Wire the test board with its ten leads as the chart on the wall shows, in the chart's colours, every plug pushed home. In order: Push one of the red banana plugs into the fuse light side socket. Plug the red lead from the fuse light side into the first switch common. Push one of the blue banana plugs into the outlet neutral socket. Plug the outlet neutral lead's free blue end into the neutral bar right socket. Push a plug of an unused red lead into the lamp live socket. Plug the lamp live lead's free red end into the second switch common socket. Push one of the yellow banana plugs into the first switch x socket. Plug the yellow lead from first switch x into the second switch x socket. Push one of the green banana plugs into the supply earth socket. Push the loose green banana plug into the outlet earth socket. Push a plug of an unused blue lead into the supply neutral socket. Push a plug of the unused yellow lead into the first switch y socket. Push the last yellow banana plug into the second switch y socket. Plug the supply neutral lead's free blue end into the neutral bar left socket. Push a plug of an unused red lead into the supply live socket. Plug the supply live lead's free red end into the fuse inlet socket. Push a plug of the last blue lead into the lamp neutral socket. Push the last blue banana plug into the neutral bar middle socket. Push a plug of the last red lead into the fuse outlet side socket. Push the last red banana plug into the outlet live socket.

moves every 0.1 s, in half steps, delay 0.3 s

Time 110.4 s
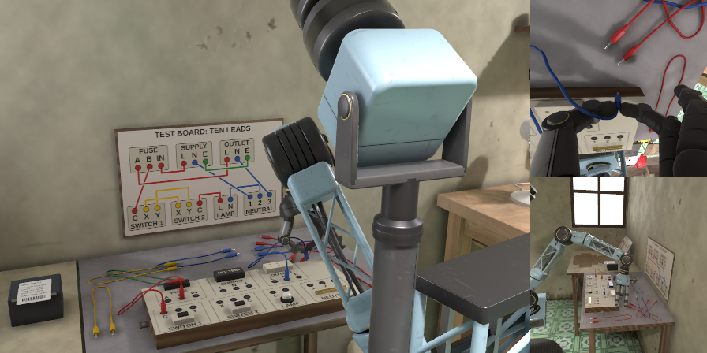C516 R533654598516598486593489535004t500484659i530599674m500512660r470600674e518557497

R499492501t500515491i500502500m500478486r500502499
R500482503t500516490i500497502m500477484r500498501
R498466504i500495503m500476484r500495503
R498450504i500495502r500494503
R500430500i500496502
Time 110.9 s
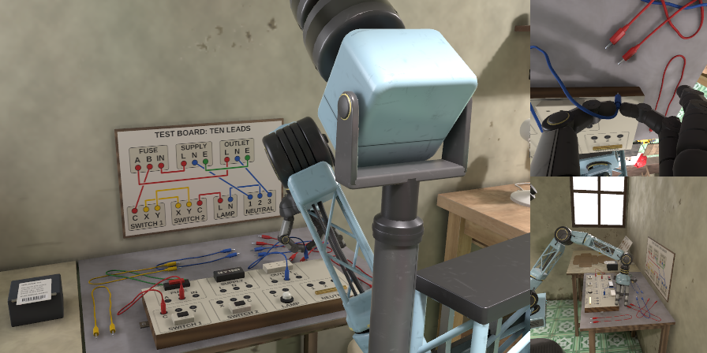C516 R532653598516598486593489535004t500484659i530603672m500512661r470602673e518557497

R506422492i500497501r500497501
R516430471501500504500
R525448448503500506500
R539468427505500509500
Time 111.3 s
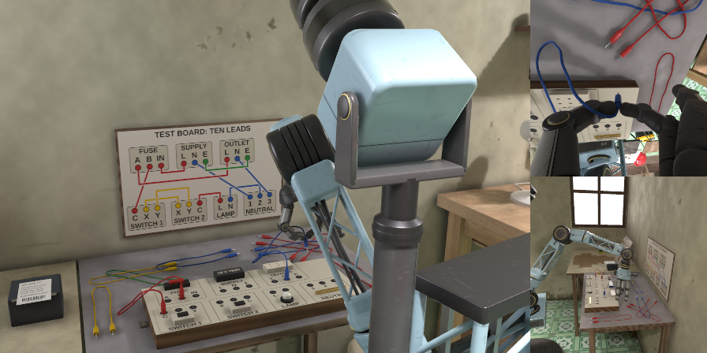C516 R532642599516598486593489535004t500484659i530597675m500512661r470596676e520555495

R545486419507500510500
R546496415505498511500
R545500416504498510500
R542506422505500509500
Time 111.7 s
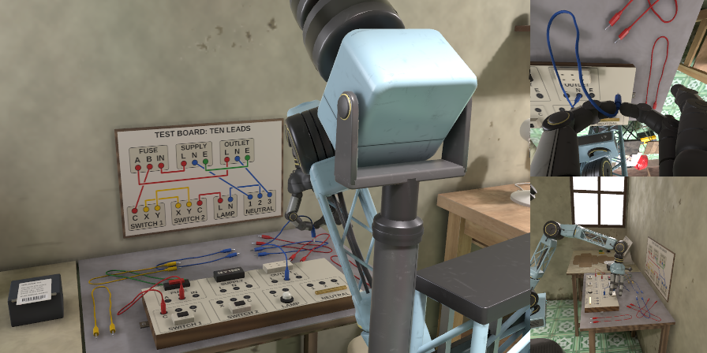C516 R538633588512599489594492534004t500484659i530595676m500512661r470595676e528547484

R540516426504500507500e602468430
R528526443503500506500
R521536464
R508544482
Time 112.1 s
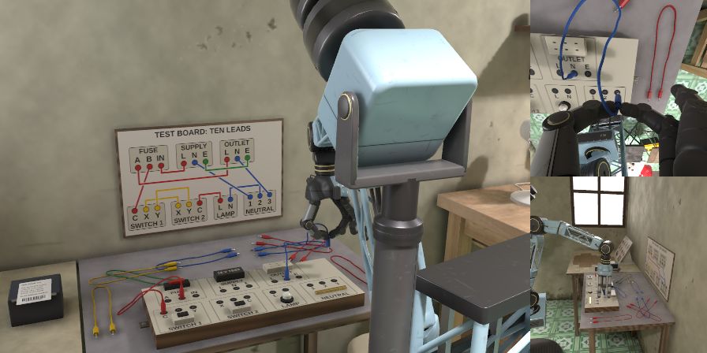C516 R547634572505600494594498535004t500484659i530595676m500512661r470595676e546537466

R503548494
R501542499
R500534500
R500520500
